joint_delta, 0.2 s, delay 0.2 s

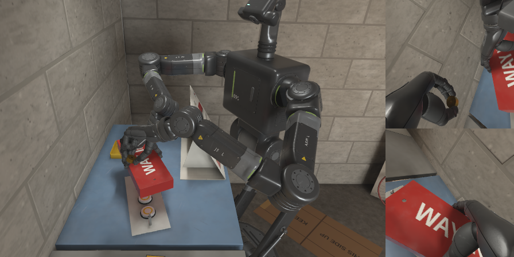R joints 88 29 -102 112 46 -78 93, 459 -61 140, -1 -1 -100, 100 -1 -1, 96, tips 15 -19 119, 22 114 121, 4 111 123, -12 112 119, -28 103 103. L joints 62 41 -50 106 65 -57 -12, 541 98 282, 44 -10 -89, -43 85 -31, 18, tips 15 -29 124, 24 -61 124, 7 -63 125, -10 -43 56, -22 -42 51. Torso joints 386. Base. Camera 707 760 750, -42 -77 -49, -88 47 3

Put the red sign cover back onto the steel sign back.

R455343504341493444590500t496513503i498482506m501490502r500496502l500500500 L500500500502500500501485t502481494i498509498m499510496r500500500l501500501 B500500500
